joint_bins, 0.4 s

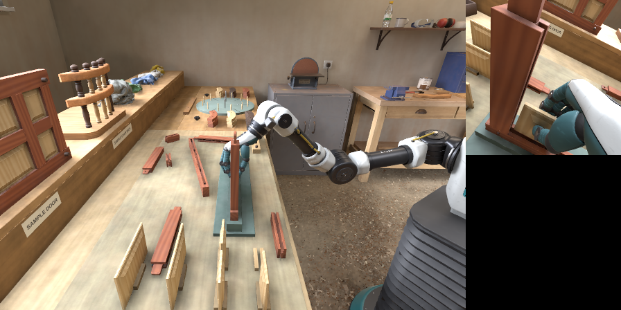R joints 82 27 61 16 -92 20, 690 -466 171, 19 23 -96, 86 -51 5, 11, tips 16 36 123, 21 62 125, 3 62 125, -12 61 121, -27 61 109. Torso joints 211. Base. Camera 1090 145 598, -48 -76 -44, -84 54 1

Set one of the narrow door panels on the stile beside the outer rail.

126 128 130 128 129 126 0 128 128 128 128 128 128 128 128 128 128 128 128 128 128 128 128 128 128 128
